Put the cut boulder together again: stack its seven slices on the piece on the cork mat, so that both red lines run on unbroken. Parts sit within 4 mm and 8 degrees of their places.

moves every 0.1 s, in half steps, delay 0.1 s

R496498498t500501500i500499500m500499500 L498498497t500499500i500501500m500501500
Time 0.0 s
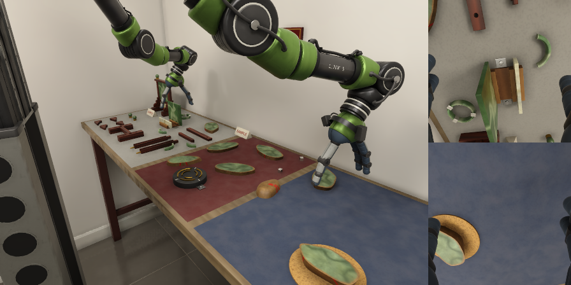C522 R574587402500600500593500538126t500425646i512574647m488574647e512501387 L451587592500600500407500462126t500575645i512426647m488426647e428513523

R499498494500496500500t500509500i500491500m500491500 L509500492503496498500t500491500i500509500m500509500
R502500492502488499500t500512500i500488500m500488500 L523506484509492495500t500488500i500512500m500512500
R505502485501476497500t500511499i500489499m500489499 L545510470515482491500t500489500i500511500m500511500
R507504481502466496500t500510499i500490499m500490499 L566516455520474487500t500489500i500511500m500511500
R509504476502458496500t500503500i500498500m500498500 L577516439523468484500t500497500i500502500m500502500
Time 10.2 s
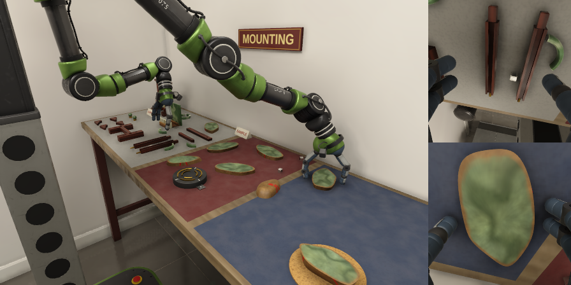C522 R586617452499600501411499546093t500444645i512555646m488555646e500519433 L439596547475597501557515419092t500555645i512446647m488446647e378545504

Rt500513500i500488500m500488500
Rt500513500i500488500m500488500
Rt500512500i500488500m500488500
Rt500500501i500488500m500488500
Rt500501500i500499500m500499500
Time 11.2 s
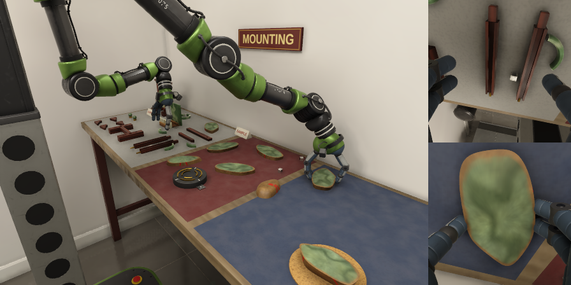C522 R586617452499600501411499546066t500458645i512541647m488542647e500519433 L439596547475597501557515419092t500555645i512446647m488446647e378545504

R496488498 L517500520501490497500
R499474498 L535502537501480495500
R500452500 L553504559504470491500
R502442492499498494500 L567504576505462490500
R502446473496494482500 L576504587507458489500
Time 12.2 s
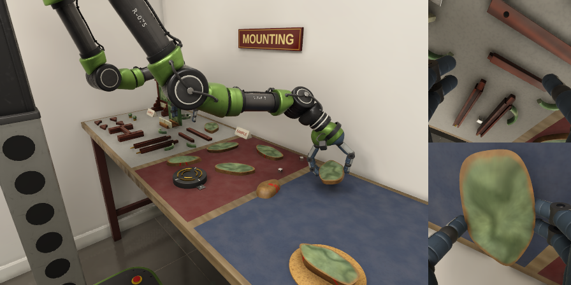C522 R586605442524597495411524539065t500459645i512541647m488542647e479534425 L463598574487599497588510453092t500555645i512446647m488446647e393541520

R471464438487480456500 L582504593508454486500
R462460439487478459500 L581504591508456486500
R453454438485476460500 L576502587506458487500
R442454435484474463500 L567502576505462490500
R431456432484472465500 L554500561506468491500
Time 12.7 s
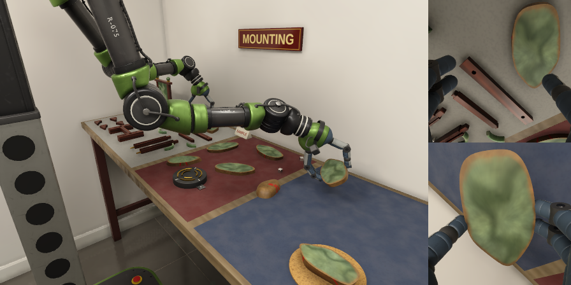C522 R580598428553584493418553521065t500459645i512541647m488542647e456543415 L481599593496600498599503484092t500555645i512446647m488446647e405533533

R431466437485472472500 L535498542505478492500
R441480449489478481500 L518498522
R455490464494484490500
R464498472495488496500
R469500472496488498500
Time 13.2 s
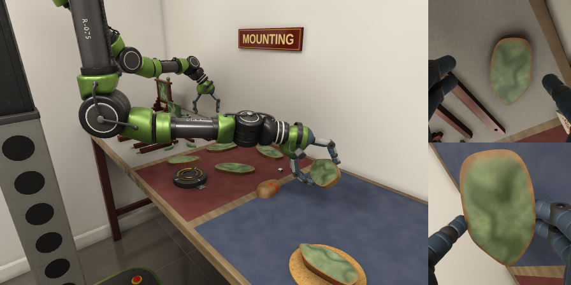C522 R568592418567574497426567503065t500459645i512541647m488542647e435545410 L488599600500600500600500497092t500555645i512446647m488446647e411528539

R470500474496490498500
R469496472497490495500
R464498468496488498500
R452508456499486505500
R443516446500484512500
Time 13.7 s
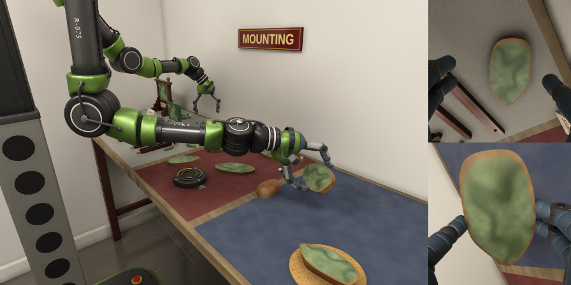C522 R562593412569572500428569495065t500459645i512541647m488542647e427545410 L488599600500600500600500497092t500555645i512446647m488446647e411528539

R433522428503482520500
R427526407503480528500
R433522393500480535500
R444516382496482540500
R457510379492482545500
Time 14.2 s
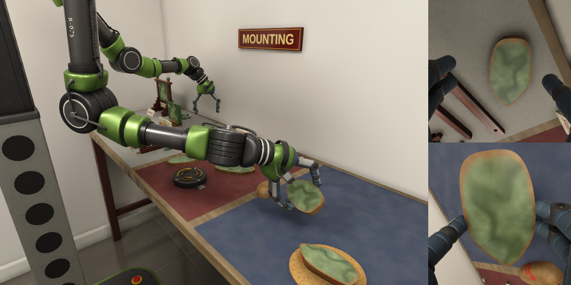C522 R549597395555583510419556485065t500459645i512541647m488542647e423544415 L488599600500600500600500497092t500555645i512446647m488446647e411528539

R466504380488484545500
R473500383486486546500
R475494386483486545500
R477488390483488545500
R478482394484490543500
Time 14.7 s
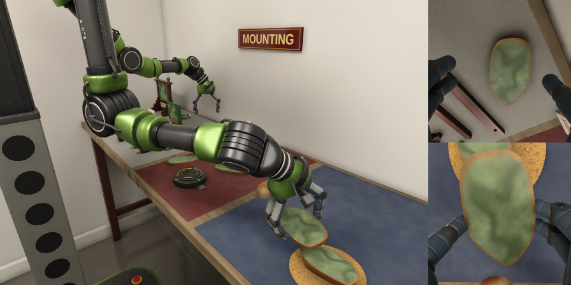C522 R541599370524597507408525471065t500459645i512541647m488542647e438545411 L488599600500600500600500497092t500555645i512446647m488446647e411528539

R479484408486492539500
R481492427488494531500
R486500450492496521500
hold
R495500489499500505500
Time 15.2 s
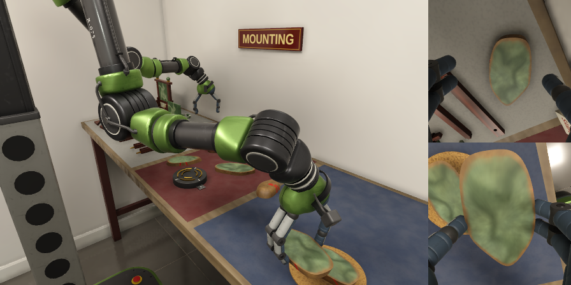C522 R537598353501600499406500466065t500459645i512541647m488542647e451544401 L488599600500600500600500497092t500555645i512446647m488446647e411528539

hold
hold
R498496501
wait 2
R514498508500496500500
R531502516500492500500
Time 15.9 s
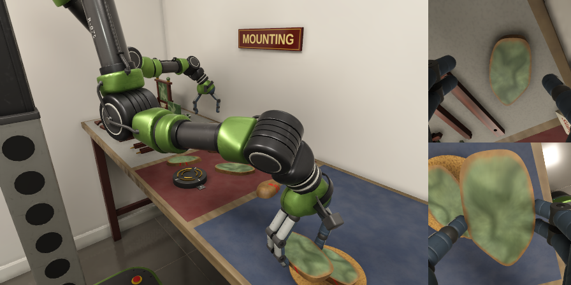C522 R537598353499600499406499466065t500459645i512541647m488542647e452544400 L488599600500600500600500497092t500555645i512446647m488446647e411528539

R553508526500484500500
R565514533500480500500
R564518531500476500500
R553522526500474500500
R536524518500474500500
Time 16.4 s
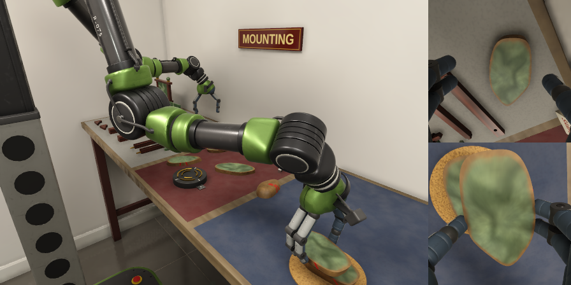C522 R547601358498600499410498456065t500459645i512541647m488542647e459542397 L488599600500600500600500497092t500555645i512446647m488446647e411528539

R522524513501478497500
R511526507501486497500
R505526504500492500500
R502522503
R499516503
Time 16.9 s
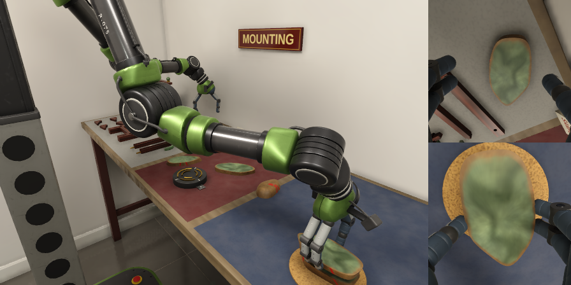C522 R553607360499600499417498444065t500459645i512541647m488542647e465540394 L488599600500600500600500497092t500555645i512446647m488446647e411528539

R498508501
R497502499
hold
hold
hold
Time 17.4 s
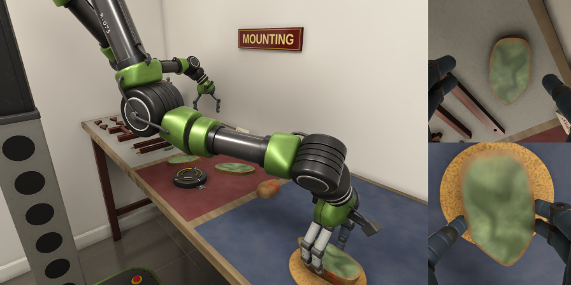C522 R553610360498600499418498443065t500459645i512541647m488542647e466540394 L488599600500600500600500497092t500555645i512446647m488446647e411528539

hold
Rt500513499i500490499m500490499
R498500501t500499500i500499500m500499500
Rt500498500i500501500m500501500
Rt500498500i500502500m500502500
Rt500497500i500503500m500503500
Rt500492500i500508500m500508500
Rt500489500i500511500m500510500
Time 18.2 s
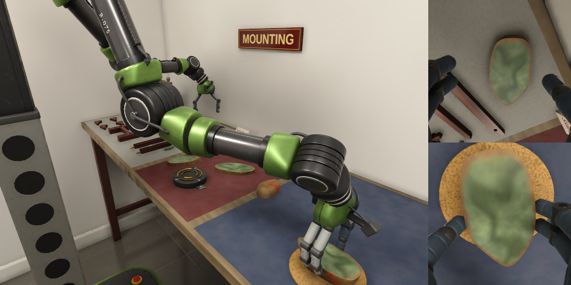C522 R553610361498600499418498443071t500455645i512544647m488545647e466540394 L488599600500600500600500497092t500555645i512446647m488446647e411528539

Ri500508500
Rm500504500
Rm500501500
R497492499 L499500494
R497482499 L502502480500502496500
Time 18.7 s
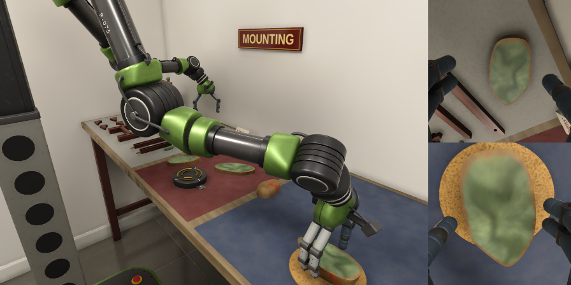C522 R553610361498600499418498443092t500445645i512554647m488554647e466540394 L488599600500600500600500497092t500555645i512446647m488446647e411528539

R496464505502500499500 L510504463
R493446511504502500500 L521508450496502498500
R485436530514504503500 L530506453
R475436555525506506500 L535504469499500503500
R464442578534506510500 L529502487502498503500
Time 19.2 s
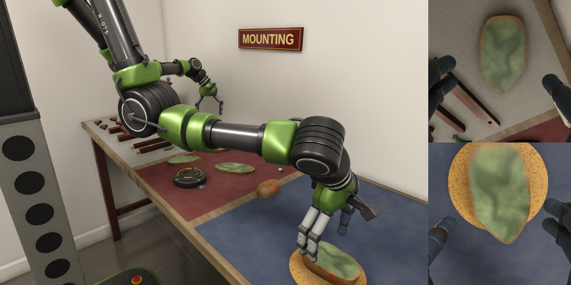C522 R552601364498600503417500444092t500445645i512554647m488554647e464540395 L492600592502600499600498496092t500555645i512446647m488446647e411530536

R454448594541506513500 L518500496504498502500
R448450600544506515500
R445450602545506517500
R443448603545506517500
R443448603544504518500
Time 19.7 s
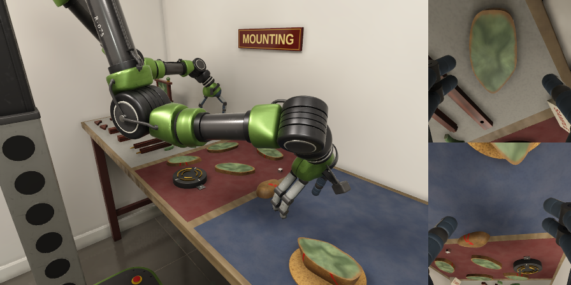C522 R542590384489594532414508450092t500445645i512554647m488554647e458542399 L495601591500600500600500497092t500555645i512446647m488446647e414528536

R444446604544504518500
R446444603544504518500
R446442603545504520500 L498498501
R445440602545504520500
R446440603545504520500
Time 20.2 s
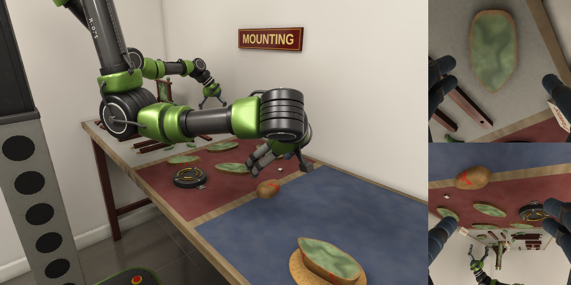C522 R530577410479575563411511456092t500445645i512554647m488554647e449544405 L495601591500600500600500497092t500555645i512446647m488446647e414528536

R447442605545506520500
R450442606545506520500
R451442607545506520500
R453442608544504518500
R456442611545504517500
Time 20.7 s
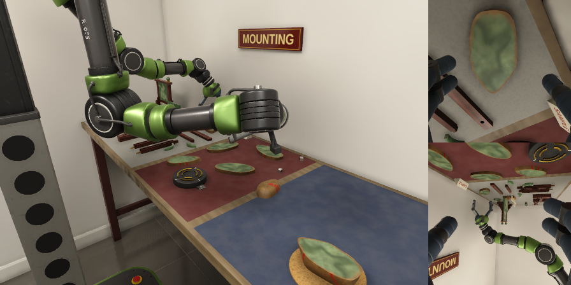C522 R520565431473551582408512463092t500445645i512554647m488554647e440545410 L495601591500600500600500497092t500555645i512446647m488446647e414528536

R456444611545504517500
R457448613545504517500
R456450609544504518500
R457454602541504517500
R459460586536504518500
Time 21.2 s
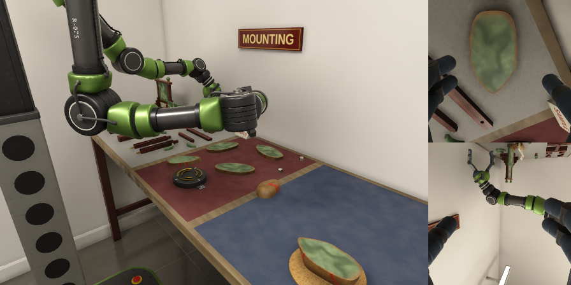C522 R512553455471519594406511469092t500445645i512554647m488554647e427544413 L495601592500600500600500497092t500555645i512446647m488446647e414528536

R466468567530504515500
R478480544521504511500
R487490522
R495496508
hold
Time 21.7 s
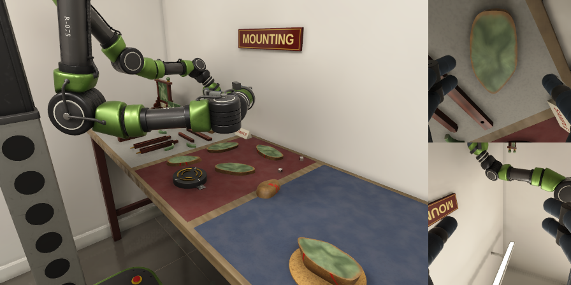C522 R506547467473500596404508473092t500445645i512554647m488554647e419543411 L495601592500600500600500497092t500555645i512446647m488446647e414528536

hold
hold
B500504500
B499515500
B498527500
B498531500
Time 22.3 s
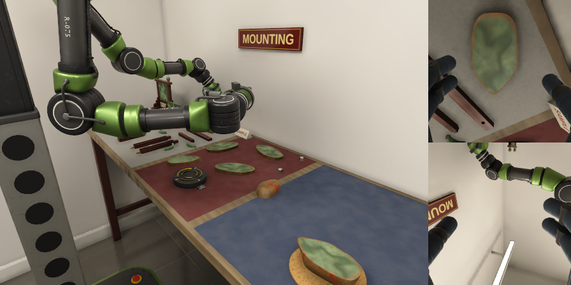C522 R506548468473499596404508473092t500445645i512554647m488554647e417543413 L494601593500600501600500497092t500555645i512446647m488446647e412528538

B498523500
hold
hold
hold
hold
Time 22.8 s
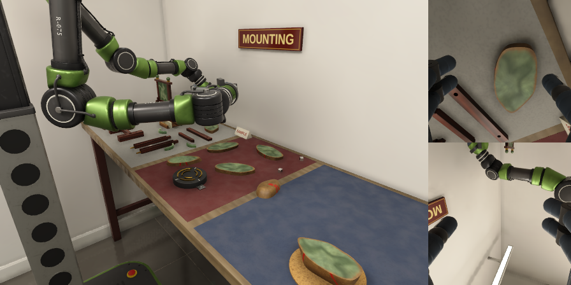C522 R497547479473501596404508473092t500445645i512554647m488554647e411543420 L486601602501600499600499497092t500555645i512446647m488446647e406528545

hold
hold
hold
hold
hold
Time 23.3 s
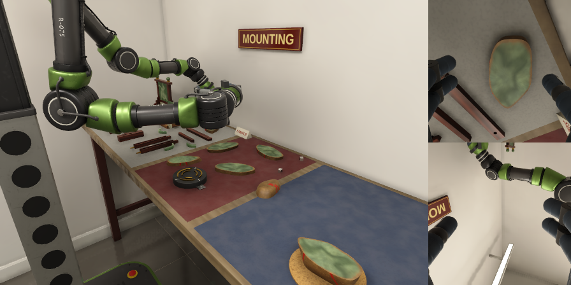C522 R499547476473500596404508473092t500445645i512554647m488554647e411543420 L488601601500600500600500497092t500555645i512446647m488446647e406528544

hold
hold
hold
hold
L506510491
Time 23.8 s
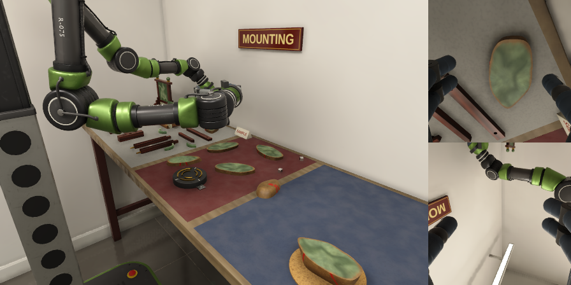C522 R499547476473500596404508473092t500445645i512554647m488554647e411543420 L488601600500600500600500496092t500555645i512446647m488446647e406528545

L517524482
L526546477
L526562477501500502500
L520568483
L510562489
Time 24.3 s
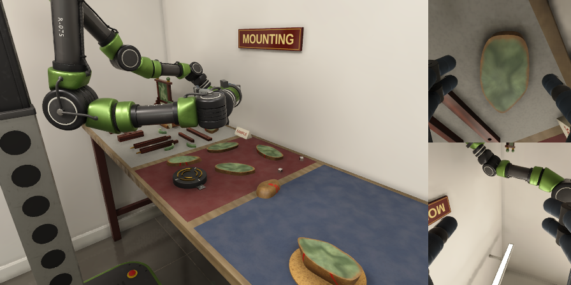C522 R499547476473500596404508473092t500445645i512554647m488554647e411543420 L491608598500600500600500497092t500555645i512446647m488446647e410525545

L502548496500500500500
L496534498
hold
L496506498
Lt500499500
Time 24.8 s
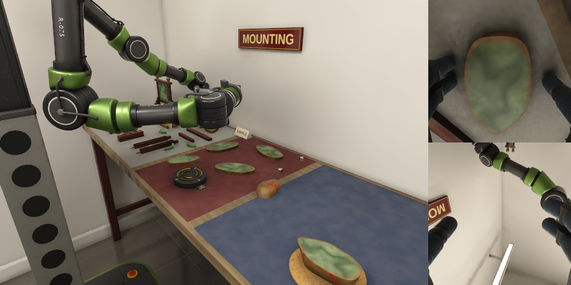C522 R499547476473500596404508473092t500445645i512554647m488554647e411543420 L493617596499600500600501497092t500555645i512446647m488446647e417518550

hold
hold
Lt500494501i500504500m500504500
Lt500487501i500512500m500512500
hold
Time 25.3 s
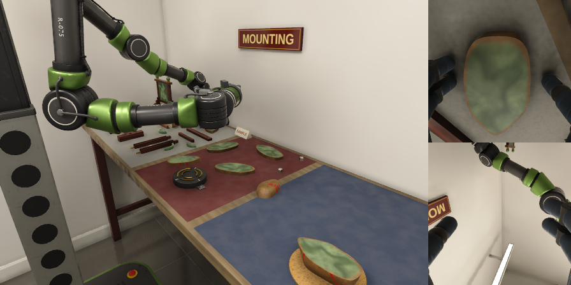C522 R499547476473500596404508473092t500445645i512554647m488554647e411543420 L493617596499600500600501497090t500554645i512447647m488447647e418517551

Lt500488500i500512500m500512500
Lt500489500i500512500m500512500
Lt500488500i500512500m500500501
Lt500488500i500502500m500498500
Lt500496500i500502500m500504500
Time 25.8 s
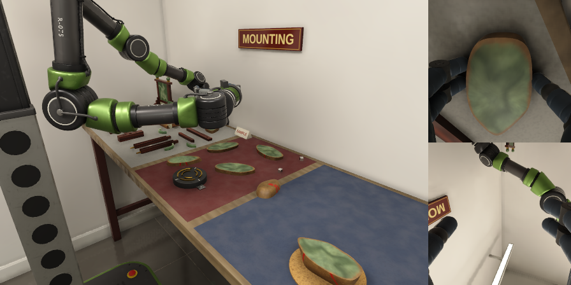C522 R499547476473500596404508473092t500445645i512554647m488554647e411543420 L493617597500600500600500497066t500541646i512460647m488457647e418517550

Lt500488498i500511499m500513499
Lt500480495i500519497m500521497
L492504495t500477495i500520497m500521497
L495498496t500476495i500521497m500522497
L495490496
L495472496
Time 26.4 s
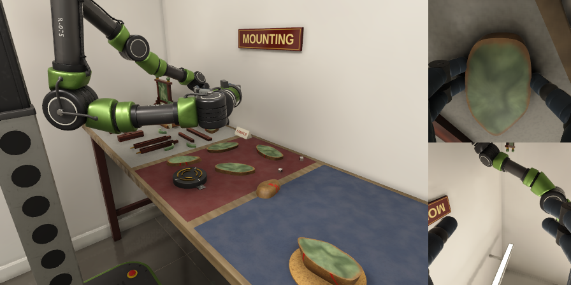C522 R499547476473500596404508473092t500445645i512554647m488554647e411543420 L493617597499600500600501496063t500539645i512460646m488459646e417519550

L499450494497500499500
L499428475489498497500
L499418452480498494500
L499420426468498489500
L500428408459498487500
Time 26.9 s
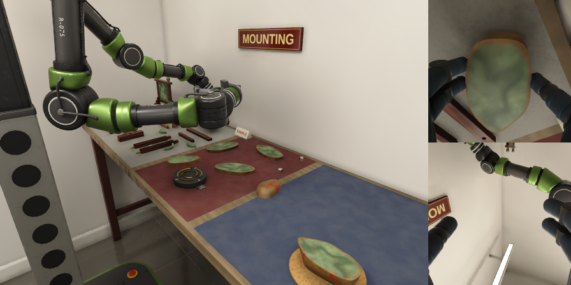C522 R499547476473500596404508473092t500445645i512554647m488554647e411543420 L493608593501600495600499497063t500539645i512460646m488459647e411526545

L500436397455498488500
L500442392453498489500
L502444391452500487500
L502446391452500487500
L499446391452500487500
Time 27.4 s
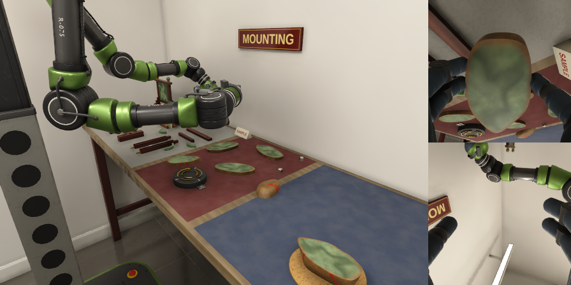C522 R499547476473500596404508473092t500445645i512554647m488554647e411543420 L494594572510593465599490500063t500539645i512460646m488459647e403532538

L499446391451500488500
L500446392449500486500
L500446392451500485500
L502448391452500487500
L501448390452500487500
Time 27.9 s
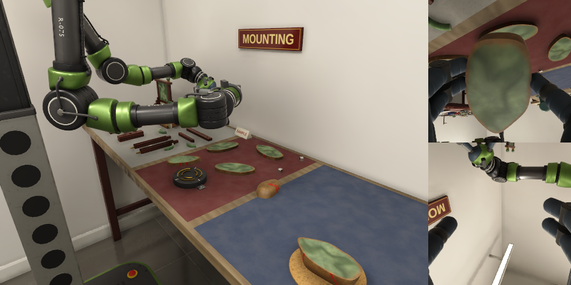C522 R499547476473500596404508473092t500445645i512554647m488554647e411543420 L494583548518574435598481506063t500539645i512460646m488459647e397537532

L501448390452500487500
L499446391452500487500
L499446391452500487500
L500448392454500486500
L500448392454500486500
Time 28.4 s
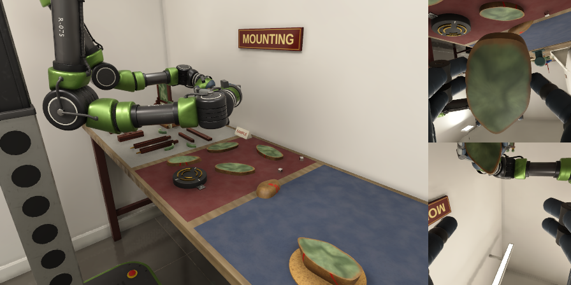C522 R499547476473500596404508473092t500445645i512554647m488554647e411543420 L495570521524543413596475514063t500539645i512460646m488458647e390541523

L499448395452500487500
L495450400453498489500
L493454408456498489500
L492462425463498492500
L493470443471500494500
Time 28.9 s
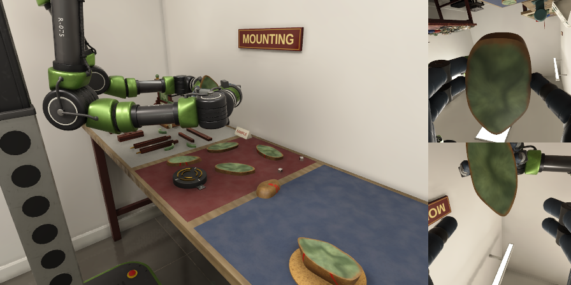C522 R499547476473500596404508473092t500445645i512554647m488554647e411543420 L495560501527513405594473523063t500539645i512460646m488458647e385543517

L496482467482500497500
hold
L497496495
hold
hold
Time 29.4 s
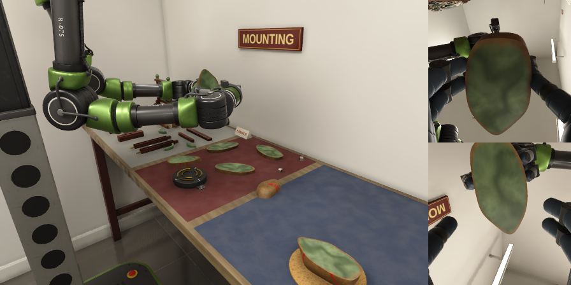C522 R499547476473500596404508473092t500445645i512554647m488554647e411543420 L495556494527500404593474526063t500539645i512460646m488458647e383543515

hold
hold
R491498515t500498501i500502500m500502500
R485496533502498499500
R477496551t500499500i500502500
R477496558502498499500
